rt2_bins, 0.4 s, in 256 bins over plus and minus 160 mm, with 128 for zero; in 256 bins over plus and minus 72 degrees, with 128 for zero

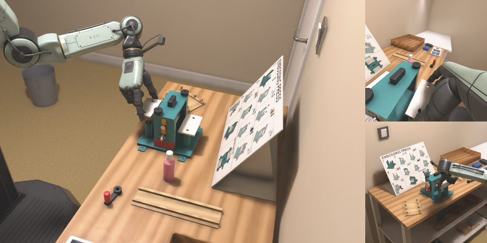R 571 188 119, 38 1 -93, 1 -100 -1, 70, tips 19 -5 149, 19 114 151, 8 54 76, -13 52 68. Camera 938 -666 774, -22 76 -61, 95 31 5

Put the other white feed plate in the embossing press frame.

0 137 130 115 127 131 128 133 128 128 128 128 128 128 128 128 128 128 128 128
